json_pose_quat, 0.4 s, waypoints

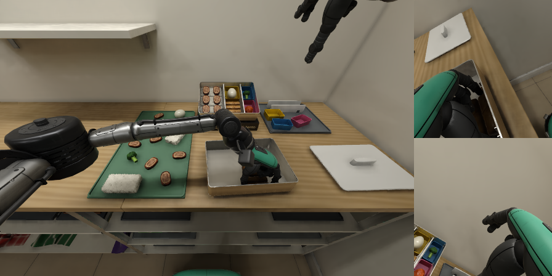R 528 -218 363, 58 0 -81, 81 -1 58, 96, tips 15 -12 123, 23 105 124, 6 98 126, -10 40 66, -22 39 59. L 365 -155 23, -21 -2 -98, -6 100 0, 48, tips 15 -4 124, 15 -90 125, 6 -43 74, -10 -40 66, -22 -39 59. Base. Head 0 34. Camera 154 -1 400, 74 0 -67, -1 -100 0
{"right": {"position": [0.528, -0.218, 0.363], "rotation": [0.215, 0.676, 0.670, 0.217], "gripper": 0.096, "thumb": [0.015, -0.012, 0.123], "index": [0.023, 0.105, 0.124], "middle": [0.006, 0.098, 0.126], "ring": [-0.010, 0.040, 0.066], "little": [-0.022, 0.039, 0.059]}, "left": {"position": [0.365, -0.155, 0.023], "rotation": [0.107, 0.032, -0.994, 0.005], "gripper": 0.048, "thumb": [0.015, -0.004, 0.124], "index": [0.015, -0.090, 0.125], "middle": [0.006, -0.043, 0.074], "ring": [-0.010, -0.040, 0.066], "little": [-0.022, -0.039, 0.059]}, "base": [0.000, 0.000, 0.000], "head": [-0.006, 0.591]}

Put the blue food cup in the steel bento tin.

{"right": {"position": [0.531, -0.223, 0.357], "rotation": [0.209, 0.680, 0.671, 0.211], "gripper": 0.088, "thumb": [0.015, 0.000, 0.125], "index": [0.023, 0.100, 0.125], "middle": [0.006, 0.096, 0.125]}, "left": {"position": [0.365, -0.155, 0.028], "thumb": [0.015, -0.003, 0.124], "middle": [0.006, -0.044, 0.074], "little": [-0.021, -0.040, 0.059]}, "head": [-0.005, 0.590]}
